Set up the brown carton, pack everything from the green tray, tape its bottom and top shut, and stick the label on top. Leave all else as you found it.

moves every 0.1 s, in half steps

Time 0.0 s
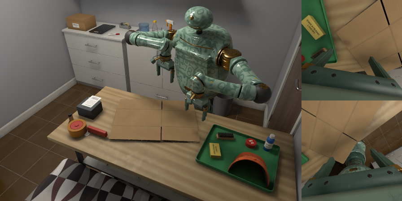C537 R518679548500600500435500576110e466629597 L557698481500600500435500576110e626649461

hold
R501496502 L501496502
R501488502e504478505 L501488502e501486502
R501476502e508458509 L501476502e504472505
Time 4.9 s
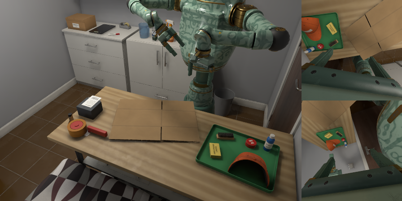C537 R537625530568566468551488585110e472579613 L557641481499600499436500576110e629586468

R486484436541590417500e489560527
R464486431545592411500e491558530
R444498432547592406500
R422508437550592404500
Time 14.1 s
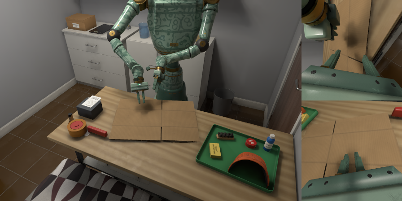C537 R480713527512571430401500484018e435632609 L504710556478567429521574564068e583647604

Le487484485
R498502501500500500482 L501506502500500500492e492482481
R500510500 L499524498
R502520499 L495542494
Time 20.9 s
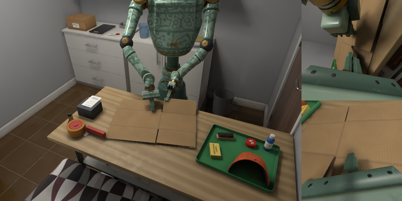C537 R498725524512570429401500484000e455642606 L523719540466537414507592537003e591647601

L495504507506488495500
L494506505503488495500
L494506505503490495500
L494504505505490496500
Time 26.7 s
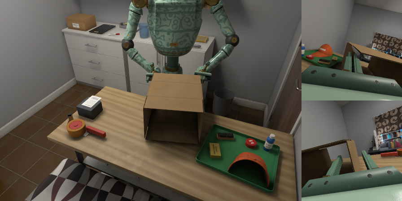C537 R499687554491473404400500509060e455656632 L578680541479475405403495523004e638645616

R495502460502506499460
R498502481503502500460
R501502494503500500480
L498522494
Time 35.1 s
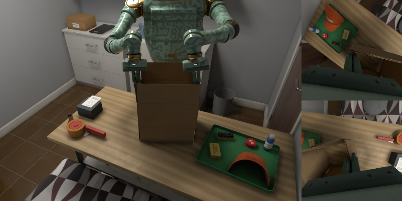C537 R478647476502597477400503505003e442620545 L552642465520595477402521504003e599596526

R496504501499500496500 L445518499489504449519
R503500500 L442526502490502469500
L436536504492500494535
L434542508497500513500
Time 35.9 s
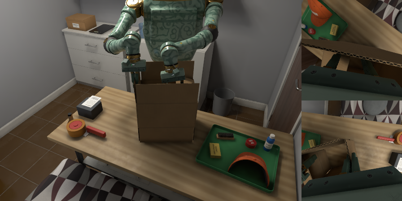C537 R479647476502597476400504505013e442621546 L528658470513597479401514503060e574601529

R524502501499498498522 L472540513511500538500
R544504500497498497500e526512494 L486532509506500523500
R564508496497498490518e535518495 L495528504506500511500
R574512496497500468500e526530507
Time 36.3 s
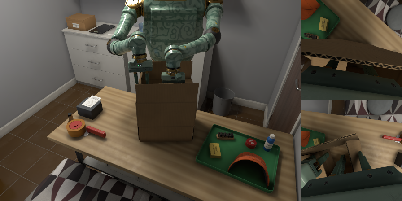C537 R488648476507596474400508504039e446622545 L526662470501598482400502504060e578605529

R571518495496500449491 L497506503502500506500
R551526499497500440500 L497502505502500509500
R533538502499500439473 L495500504501500514505
R513566500499500449500 L496502498501500517500
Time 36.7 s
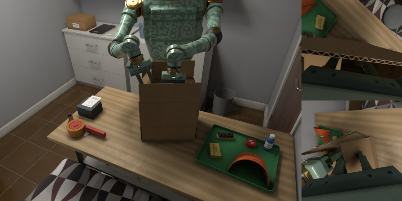C537 R495648476534590472407536503040e446629549 L525662472495598482400495504065e580606529

R501504489500500500500 L504504492500500497500
hold
hold
hold
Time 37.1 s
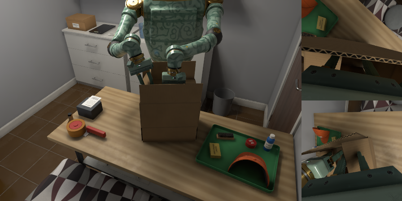C537 R494647474533590472406535502033e446627548 L525662471498598482400498504065e580606529

hold
R506514501
R504512499
R504510499
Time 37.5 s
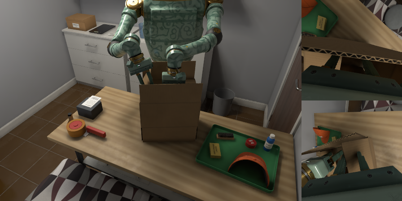C537 R494646475533590472406535502033e446627548 L525662471498598482400498504065e580606529

hold
R506508501
R506508501
R506508501
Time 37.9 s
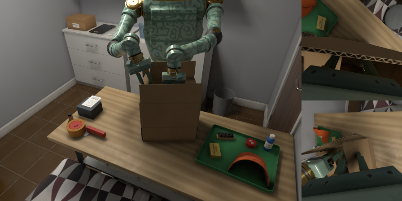C537 R494646475533590472406535502030e446627548 L525662471498598482400498504065e580606529

R506506501
hold
R507506499
hold
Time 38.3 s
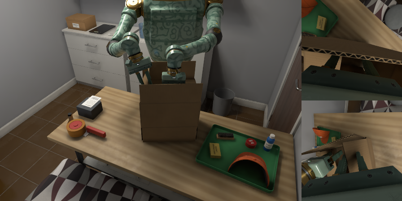C537 R493645475532590472406534502027e445626548 L525662471498598482400499504066e580606529

hold
hold
R517506502501500494500 L504504499501498502526
R521500503502498496510 L508504501500496500508
R524498504502498496504 L511506501502496499500
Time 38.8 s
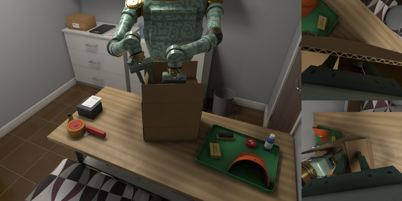C537 R495645475532591473406533501037e446625547 L526662471498598482400499502073e581606529

R520498502502498496511 L513506500502496499483
R515490503502496499500 L513506503500494500500
R511488504501496502500 L509504505500494500500
R507492502
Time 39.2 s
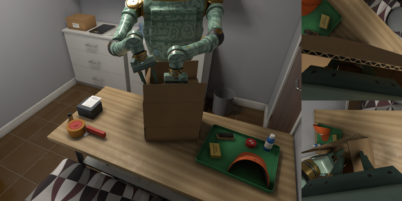C537 R498643475532591475406533500046e448624546 L529663471500599483400500499056e582606529

hold
hold
hold
L503502500
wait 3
R501498502
R501498504
R501498504
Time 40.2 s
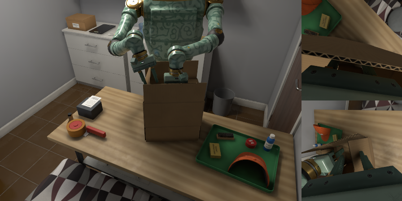C537 R498643475532591475406533500046e447624546 L529663471500599483400500499056e583606529

R501500504
hold
hold
L503502500500500500488
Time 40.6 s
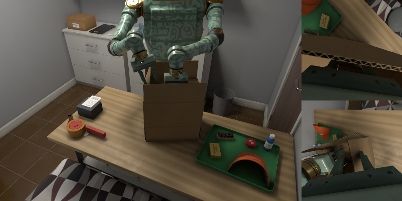C537 R498643476532591474406533500046e447624546 L529663471500599483400500499056e583606529

R508502501 L508502501499500506500
R514504501500498497500 L514500501500500513478
R518506500 L517498502500500516500
R520510502500498497500 L516496500499500514497
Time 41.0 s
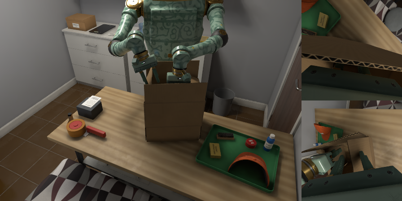C537 R500644476533591475406534499046e448625546 L531663471493598483400493499033e589608529

R528518503499500493500 L508496501500500510500
R535526502500500487500 L504498502499500506500
R534536503500500482500e522536518 L501500502500500503500
R527542501499500477484
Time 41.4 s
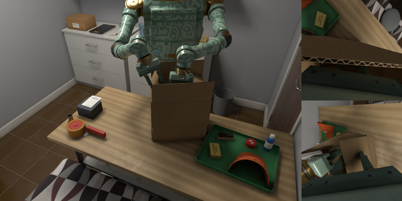C537 R507649476541588475409542498046e452630548 L532663471488598482401487499030e593609529

R508546501501500476500
R494560502502500477490
R487576500503500482490
R504504489501500502490
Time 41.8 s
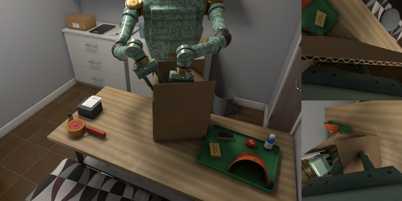C537 R507649477550583474414551498049e451632550 L532662473488598482401487499030e593609529

hold
R507510496501500494490
R504512505501500494490
R505514503501500494490
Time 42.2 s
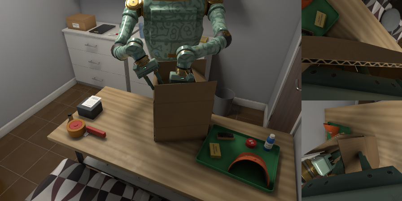C537 R506647475548584474413549499039e451631549 L532662472488598482401487499030e593609529

R507514499501500494490
R509514498502500496490
R510512500502500496490
R508512501501498494490
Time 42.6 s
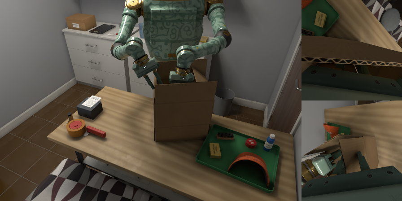C537 R505647475547584474413549499034e451630549 L532662472488598482401487499030e593609529

R508510501501498494490
R508512501501500494490
R508510501501500494490
R508510501501498494490
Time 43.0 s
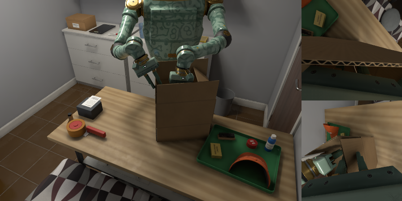C537 R505646475547584474413549499028e450630549 L532662472488598482401487499030e593609529

R508508501501498494490
hold
R506510501501500494494
R506510501502500496490 L502498499
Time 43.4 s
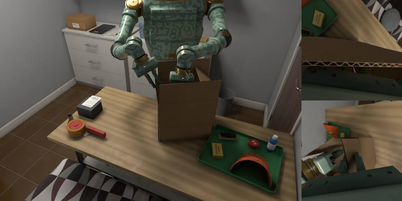C537 R505646475548584474413550498021e450630549 L532662471488598482401487499030e593609529

R508508501502500496490 L504492502
R506502501500500497515 L508482506500500503500
R504500502 L512468511501500504500
R500494500499500498517 L516454516501502504500
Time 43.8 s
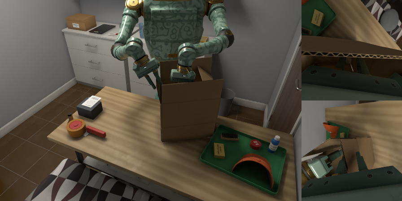C537 R506647475549583475414550499028e451631549 L534659472486597482401486499030e596608529

R498492501498500501500 L518444519501502507500
R497494500499500506500 L522438521500502510487
R499496498501500514500 L525430524501502514500
R500498497502502522500 L527426527501502517479
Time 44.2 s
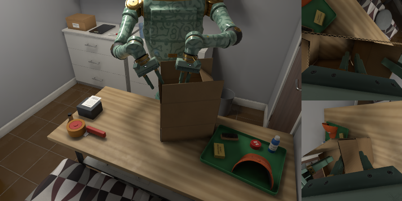C537 R506646475545586474411546499045e451629547 L538645477479596482402478500017e607604529

R500498497501502530500 L530428530502504519500
R500498497501502536496 L528436531504504520493
R497498497500502541500 L527448530502504522500
R497498497500502544500e537466472 L526460528501504520500
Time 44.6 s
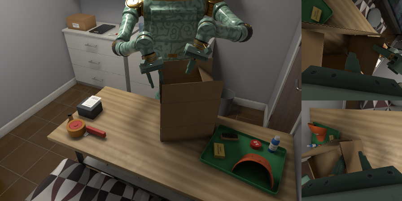C537 R505646474521594475402522500041e455622542 L544631482464592483407464502000e620601531

R497496497501502536500 L519474520501504514500
R499496498501500523500 L513486513501502507500
R497500500500500513500 L502494506
L498498504501500502500
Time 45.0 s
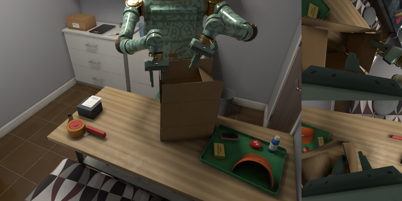C537 R505645473502597475400503501041e460618539 L547628485458589484409458504000e626602534

R498500501500500500500 L498498501
hold
R501498502500500500486
R503500503
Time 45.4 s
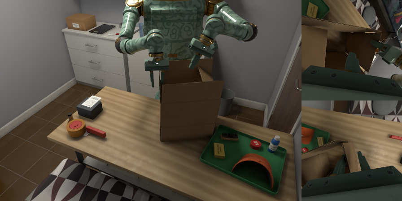C537 R505645473502597475400503501027e460618539 L547628485457589485410457503000e626602534

R505500503500500500486
R508500504
R508498504500502500487
R508498504
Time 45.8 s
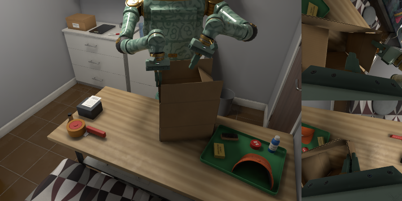C537 R506645474502597475400502502003e461618538 L547628485457589485410457504000e626602534

R508498504
hold
R498498501
R480498504
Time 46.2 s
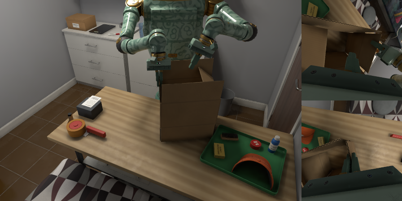C537 R507645474502597475400502502003e461617538 L547628485457589485410457504000e626602534

R460498505
R448498506
R447498508
R448500506500502500500
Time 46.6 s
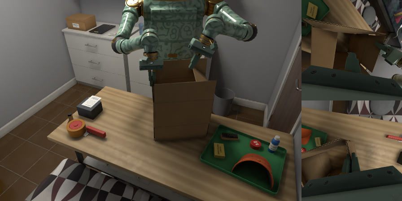C537 R497645475502597475400503502003e453619541 L547628485457589485410457504000e626602534

R450500505 L501500502
R450498505500502500500
R448498506e469508515
R448498506500502500500
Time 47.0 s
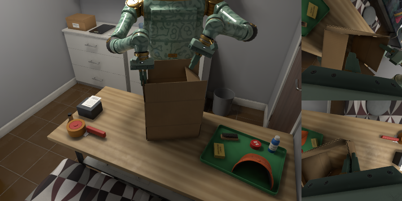C537 R486645476502597475400503503003e446620544 L547628485457589485410457504000e626602534

R451498507
R470498504
hold
hold
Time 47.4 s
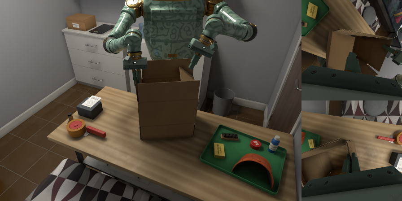C537 R480645477502597475400503504003e441620546 L547628485458589485410458504000e626602534

hold
hold
hold
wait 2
L498516501
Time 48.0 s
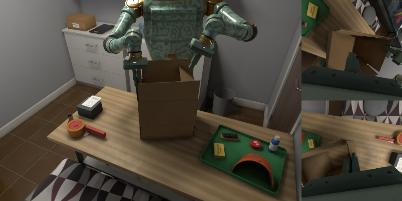C537 R480645477502597475400503504003e442620546 L547628485457589485410458504000e626602534

L493536501
L487566500
L483586498
L482588497
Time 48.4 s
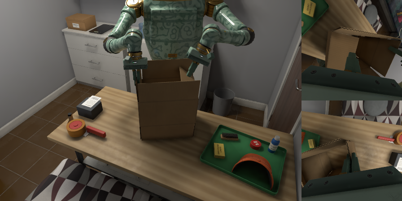C537 R480645477502597475400503504003e442620546 L545641485458589485409458503000e624609535

R500498503 L484578493
L484562487497500500500
L489548483
L491542479
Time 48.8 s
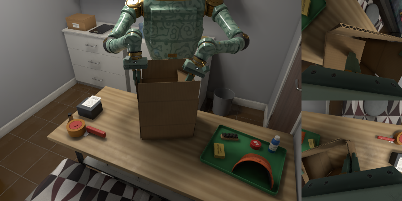C537 R480645478502597475400503503003e441620546 L541654483457589484410457504000e619617536

L495540475
L497538477
L499534483
L501522492
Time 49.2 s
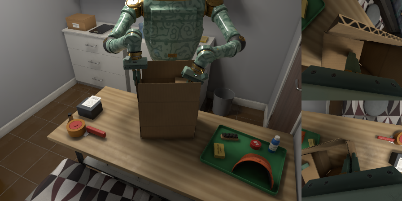C537 R480645477502597475400503503003e441620546 L540661478457589484410457504000e615619536

L503510497
hold
R500498500
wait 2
R507500499499502511500
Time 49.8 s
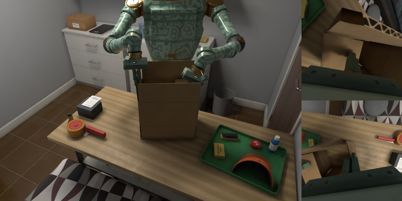C537 R480645477502597475400503503003e441620546 L540662478457589484410457504000e615619536

R516500500499502524500
R528504503500500541500
R538510502501500554500
R544516500501500561500e574448457
